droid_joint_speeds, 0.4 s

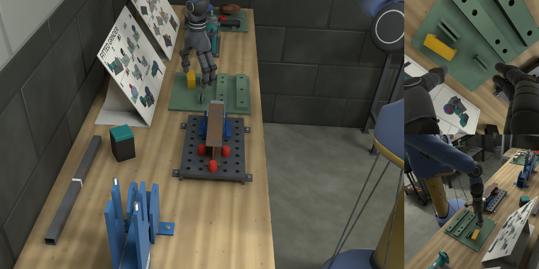R joints 18 123 -50 116 -51 17 7, 360 -795 92, 0 0 -100, -9 100 0, 100, tips 0 -62 177, 15 60 178, -15 61 178. Torso joints 604. Camera 1110 359 868, -45 -66 -61, -84 54 3

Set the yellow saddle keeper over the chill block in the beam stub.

[0.09, -0.02, -0.14, -0.20, -0.03, 0.08, 0.48, 0.34, 0.000, 0.000, 0.000, 0.000, 0.000, 0.000, 0.000, 0.000, 0.000, 0.000]
